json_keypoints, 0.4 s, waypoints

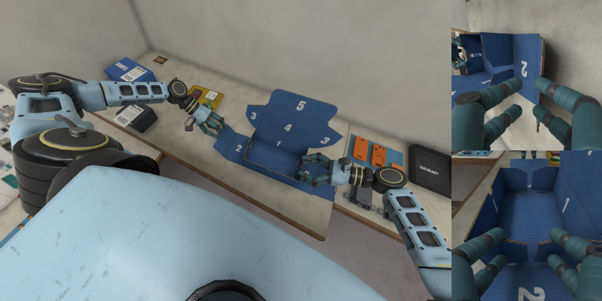R 424 -133 61, -7 88 -47, 100 8 0, 50, tips 19 -33 131, 19 33 131, -19 34 131, -19 -33 131. L 404 224 75, 6 -76 -65, -5 65 -76, 13, tips 19 16 129, 19 -12 129, -19 -13 129, -19 15 129. Base. Head 29 63. Camera 102 34 599, 40 22 -89, 48 -88 0
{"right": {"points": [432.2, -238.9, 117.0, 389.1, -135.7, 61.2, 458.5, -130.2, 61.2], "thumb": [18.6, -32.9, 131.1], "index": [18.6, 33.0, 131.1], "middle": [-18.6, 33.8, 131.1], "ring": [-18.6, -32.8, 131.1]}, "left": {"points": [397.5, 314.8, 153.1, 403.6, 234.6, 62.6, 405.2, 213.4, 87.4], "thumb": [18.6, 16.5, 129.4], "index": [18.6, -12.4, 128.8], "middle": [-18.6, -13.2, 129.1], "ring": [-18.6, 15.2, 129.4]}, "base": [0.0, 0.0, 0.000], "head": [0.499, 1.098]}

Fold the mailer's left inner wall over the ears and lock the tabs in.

{"right": {"points": [433.9, -239.9, 107.2, 380.7, -137.4, 52.1, 469.4, -130.9, 50.3], "thumb": [16.7, -35.1, 131.2], "index": [18.6, 50.7, 130.3], "middle": [-18.6, 34.8, 132.1], "ring": [-18.6, -37.8, 132.0]}, "left": {"points": [398.8, 323.4, 161.4, 404.3, 245.8, 67.5, 406.5, 217.7, 101.0], "thumb": [18.6, 19.7, 131.4], "index": [18.6, -20.4, 131.5], "middle": [-18.6, -20.2, 130.9], "ring": [-18.6, 20.4, 131.0]}, "base": [0.0, -0.1, 0.000]}
